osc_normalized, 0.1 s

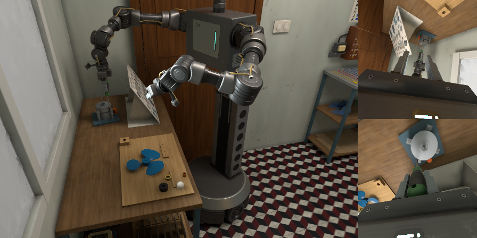R 604 -320 222, 0 0 -100, -49 -87 0, 33. L 530 114 327, 0 -78 -62, 100 0 0, 40. Base. Camera 1038 1063 842, -48 -71 -52, -82 57 -2

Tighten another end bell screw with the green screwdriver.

[0.008, -0.001, 0.000, -0.001, 0.001, -0.327, 0.64, 0.000, 0.000, 0.000, 0.000, 0.000, 0.000, 0.27, 0.000, 0.000, 0.000]
